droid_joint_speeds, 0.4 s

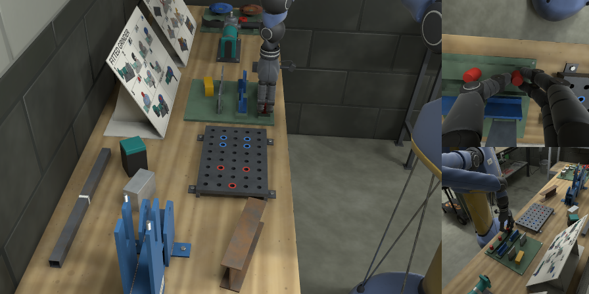R joints -2 108 -15 134 -66 1 61, 431 -554 41, 0 0 -100, 33 94 0, 13, tips 0 -18 176, 15 18 178, -15 16 178. Torso joints 603. Camera 957 666 868, -24 -76 -61, -96 28 3

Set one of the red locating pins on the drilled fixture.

[0.02, 0.02, 0.00, 0.01, -0.01, 0.02, 0.01, 1.00, 0.000, 0.005, -0.003, 0.000, -0.006, -0.002, 0.000, -0.007, -0.004, 0.000]
